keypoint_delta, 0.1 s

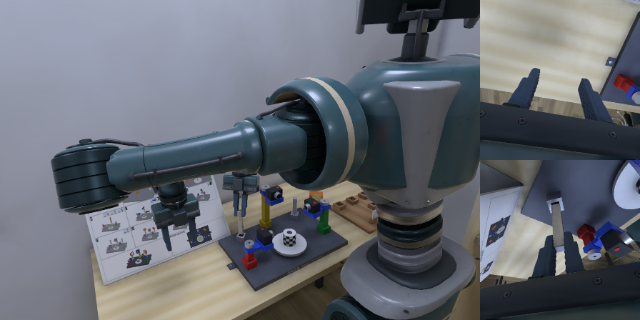R -32 534 794, -10 93 -36, 96 0 -27, 13. L -186 499 623, 0 100 0, 89 0 46, 56. Base. Camera 662, -2 40 92, 100 6 0

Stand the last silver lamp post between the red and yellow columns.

R499509501514500494489500501 L500500500 B500500500
